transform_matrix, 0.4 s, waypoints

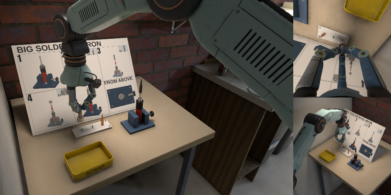R 576 264 108, -1 -1 -100, 5 100 -1, 8, tips 0 -11 146, 11 6 146, -11 6 146. Base. Camera -31 351 491, 76 -42 -49, -43 -90 9
matrix: -0.999 0.052 -0.011 0.576 0.052 0.999 -0.008 0.264 0.011 -0.008 -1.000 0.108; gripper: 0.008; thumb: 0.000 -0.011 0.146; index: 0.011 0.006 0.146; middle: -0.011 0.006 0.146
base: 0.000 0.000 0.000

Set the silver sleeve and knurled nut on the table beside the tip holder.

matrix: -0.999 0.052 -0.009 0.576 0.052 0.999 -0.006 0.263 0.008 -0.007 -1.000 0.102; gripper: 0.000; thumb: 0.000 -0.006 0.143; index: 0.004 0.003 0.142; middle: -0.004 0.002 0.142
